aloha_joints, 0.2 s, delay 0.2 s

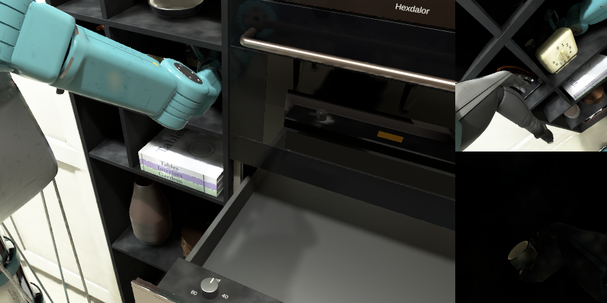R joints 48 23 -63 48 28 13 109, 667 -128 1145, 41 89 -20, 91 -42 1, 49, tips 15 11 124, 21 75 125, 4 75 125. L joints 21 -5 -51 122 -18 -114 42, 347 -9 1184, 0 0 -100, -100 0 0, 96, tips 15 12 123, 21 -106 124, 4 -106 125. Torso joints 565. Camera -285 -711 1659, 70 37 -61, 46 -89 0
[0.361, -0.094, -0.895, 2.130, -0.316, -1.994, 0.731, 1.00, 0.015, 0.012, 0.123, 0.021, -0.106, 0.124, 0.004, -0.106, 0.125, 0.837, 0.396, -1.097, 0.834, 0.490, 0.219, 1.894, 0.51, 0.015, 0.011, 0.124, 0.021, 0.075, 0.125, 0.004, 0.075, 0.125, 0.565]

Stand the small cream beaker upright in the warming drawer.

[0.361, -0.094, -0.895, 2.130, -0.316, -1.994, 0.731, 1.00, 0.015, 0.012, 0.123, 0.021, -0.106, 0.124, 0.004, -0.106, 0.125, 0.821, 0.422, -1.068, 0.903, 0.494, 0.177, 1.874, 0.35, 0.016, 0.027, 0.123, 0.021, 0.065, 0.124, 0.004, 0.068, 0.124, 0.565]
